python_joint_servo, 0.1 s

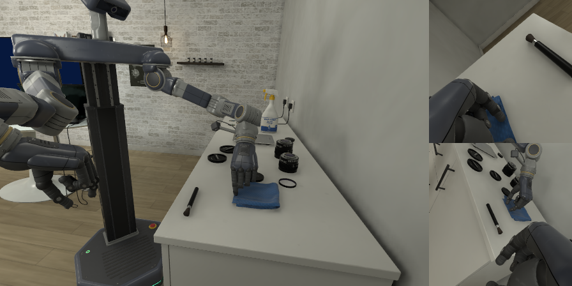R joints -1 78 46 31 1 -115 -101, 618 -166 120, -1 18 -98, -7 98 18, 13, tips 15 27 124, 15 67 126, 7 44 74, -10 40 66, -22 39 60. L joints 43 70 -76 60 87 -60 -37, 631 227 17, 1 -1 -100, -70 72 -1, 13, tips 15 -27 124, 16 -67 125, 6 -43 74, -10 -40 66, -22 -39 59. Torso joints 547. Camera 1041 -164 346, -77 56 -31, 58 81 3
right.servo_j([-0.011, 1.363, 0.811, 0.535, 0.018, -2.000, -1.759])
right.gripper.move(0.013)
right.move_thumb(0.015, 0.027, 0.124)
right.move_index(0.015, 0.067, 0.126)
right.move_middle(0.007, 0.044, 0.074)
right.move_ring(-0.010, 0.040, 0.066)
right.move_little(-0.022, 0.039, 0.060)
left.servo_j([0.746, 1.215, -1.326, 1.051, 1.521, -1.039, -0.647])
left.gripper.move(0.013)
left.move_thumb(0.015, -0.027, 0.124)
left.move_index(0.016, -0.067, 0.125)
left.move_middle(0.006, -0.043, 0.074)
left.move_ring(-0.010, -0.040, 0.066)
left.move_little(-0.022, -0.039, 0.059)
torso.move(0.547)

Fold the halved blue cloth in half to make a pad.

right.servo_j([-0.009, 1.364, 0.811, 0.530, 0.017, -1.997, -1.759])
right.move_index(0.015, 0.066, 0.126)
right.move_little(-0.021, 0.040, 0.059)
left.servo_j([0.741, 1.216, -1.329, 1.046, 1.518, -1.039, -0.645])
left.move_thumb(0.015, -0.029, 0.124)
left.move_index(0.015, -0.066, 0.125)
left.move_middle(0.006, -0.044, 0.074)
left.move_ring(-0.010, -0.040, 0.065)
left.move_little(-0.021, -0.039, 0.059)
